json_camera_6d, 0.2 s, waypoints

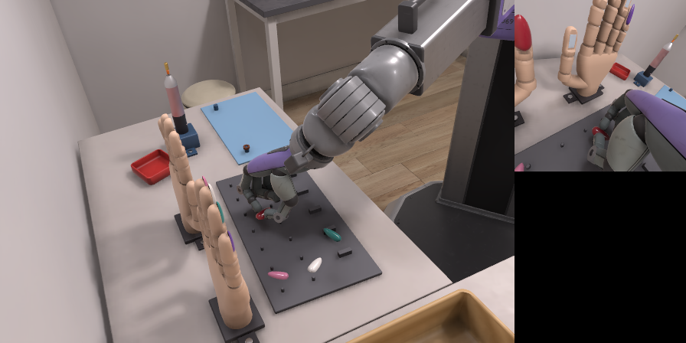R 10 71 703, -7 90 43, -75 -33 57, 0, tips 18 36 104, 19 58 104, 7 34 79, -8 29 71, -17 31 63. Base. Camera 1312, -11 -78 -61
{"arm": {"position": [0.010, 0.071, 0.703], "rotation": [-0.655, 0.284, -0.701, -0.753, -0.330, 0.570], "gripper": 0.000, "thumb": [0.018, 0.036, 0.104], "index": [0.019, 0.058, 0.104], "middle": [0.007, 0.034, 0.079], "ring": [-0.008, 0.029, 0.071], "little": [-0.017, 0.031, 0.063]}, "base": [0.000, 0.000, 0.000]}

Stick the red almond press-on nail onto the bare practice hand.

{"arm": {"position": [0.002, 0.063, 0.693], "rotation": [-0.385, 0.391, -0.836, -0.913, -0.294, 0.283], "gripper": 0.000, "thumb": [0.017, 0.037, 0.103], "index": [0.020, 0.054, 0.101], "middle": [0.007, 0.034, 0.079], "ring": [-0.009, 0.029, 0.069], "little": [-0.017, 0.032, 0.063]}, "base": [0.000, 0.000, 0.000]}
